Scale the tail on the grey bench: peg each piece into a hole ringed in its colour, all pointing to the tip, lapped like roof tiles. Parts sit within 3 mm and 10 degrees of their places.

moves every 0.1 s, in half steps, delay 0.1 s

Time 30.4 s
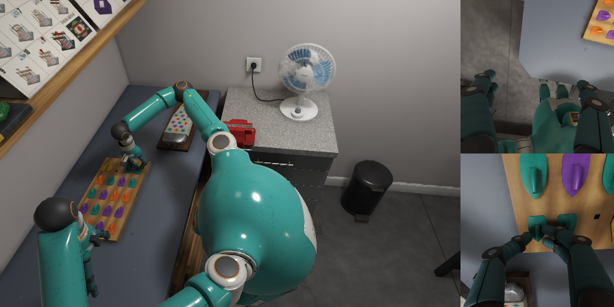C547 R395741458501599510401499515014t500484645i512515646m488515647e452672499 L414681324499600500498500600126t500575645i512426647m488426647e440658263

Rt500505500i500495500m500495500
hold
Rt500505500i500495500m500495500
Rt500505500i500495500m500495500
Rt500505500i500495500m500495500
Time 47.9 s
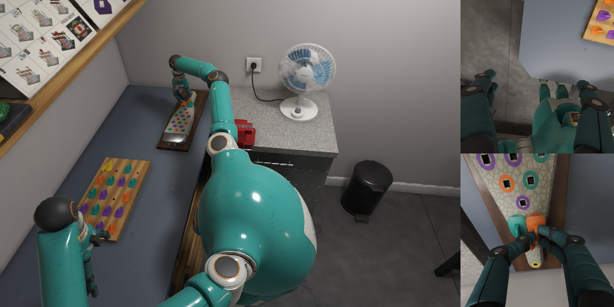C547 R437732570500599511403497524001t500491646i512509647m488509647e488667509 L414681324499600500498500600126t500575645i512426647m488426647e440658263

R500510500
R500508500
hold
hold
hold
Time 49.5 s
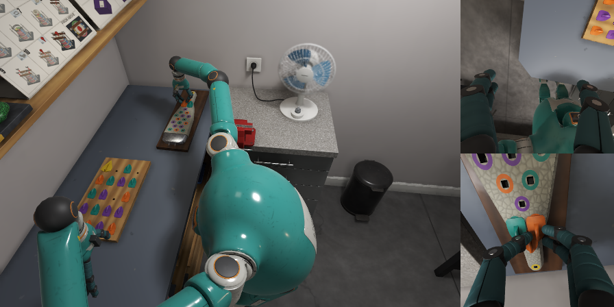C547 R437732570500599511403497523014t500484646i512515646m488515647e488667509 L414681324499600500498500600126t500575645i512426647m488426647e440658263

R491476480
R481476459i500499500
R472482439500498500500
R466490424e524498500
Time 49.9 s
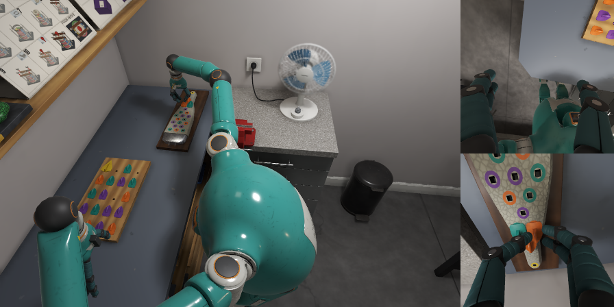C547 R433727561500599511403497523014t500484645i512515646m488515647e492665509 L414681324499600500498500600126t500575645i512426647m488426647e440658263

R461496413e517500500
R459498407e507500500
R459500407499498498500
R459498407
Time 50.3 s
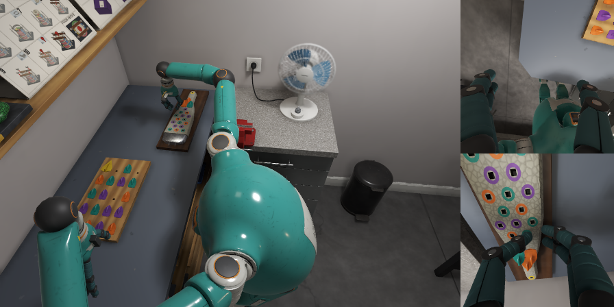C547 R425726544500599511403497522014t500484645i512515646m488515647e494665509 L414681324499600500498500600126t500575645i512426647m488426647e440658263

R459500407498498501500
R459500407498498501500
R459500407
R459500407499498498500
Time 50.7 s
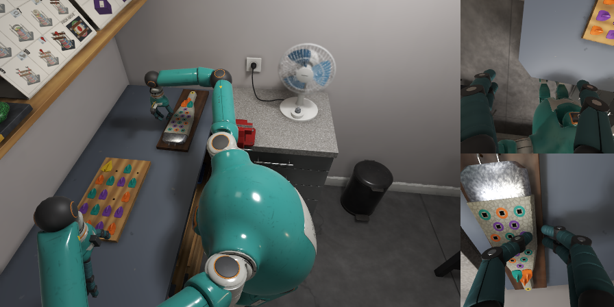C547 R415726520500599511402498521014t500484645i512515646m488515647e489665509 L414681324499600500498500600126t500575645i512426647m488426647e440658263

R460500408
R459500407498498501500
R459500407498498501500
R457500408
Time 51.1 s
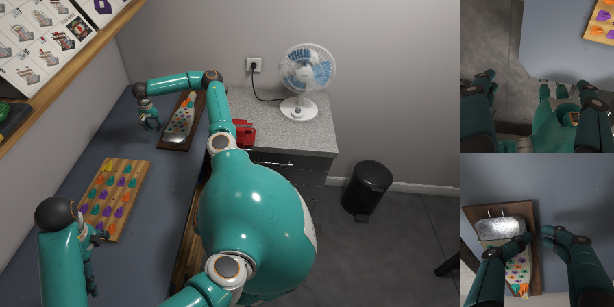C547 R407726502500599511402498520014t500484645i512515646m488515647e482666508 L414681324499600500498500600126t500575645i512426647m488426647e440658263

R458500409e435500484
R460500408500498500500
R459498407
R459502407497498500500
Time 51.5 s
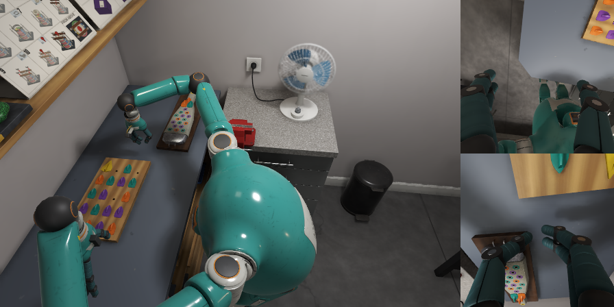C547 R397726479500599511402498519014t500484645i512515646m488515647e464667504 L414681324499600500498500600126t500575645i512426647m488426647e440658263

R459500407497498500500
R460500408500498500500
R460500408500498500500e430500456
R461506410e432500452
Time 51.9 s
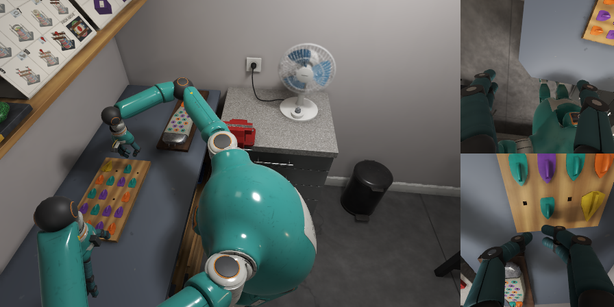C547 R388726458501599510401499517014t500484645i512515646m488515647e448668495 L414681324499600500498500600126t500575645i512426647m488426647e440658263

R464514420498498501500e441504454
R471522435
R479530453500498500500
R488530472
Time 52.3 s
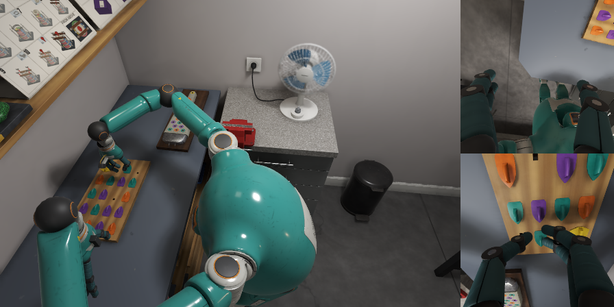C547 R382729444501599510401499516014t500484645i512515646m488515647e439669488 L414681324499600500498500600126t500575645i512426647m488426647e440658263

R496524488
R498514497
hold
hold
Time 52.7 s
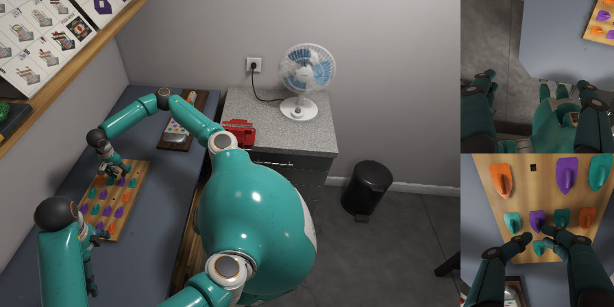C547 R380734441501599510401499516014t500484645i512515646m488515647e435671485 L414681324499600500498500600126t500575645i512426647m488426647e440658263

hold
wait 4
R500512500500498500500
R500524500
R500528500
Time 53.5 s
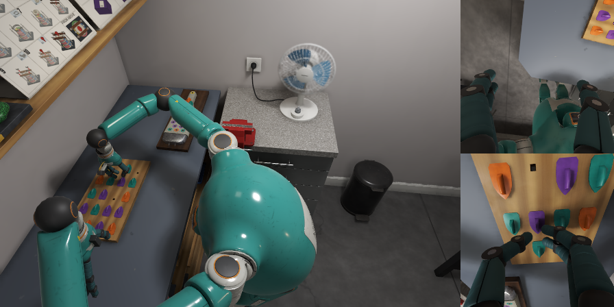C547 R380735441500599510401499515014t500484645i512515646m488515647e435671485 L414681324499600500498500600126t500575645i512426647m488426647e440658263

R500526500
R500520500
R500514500
hold
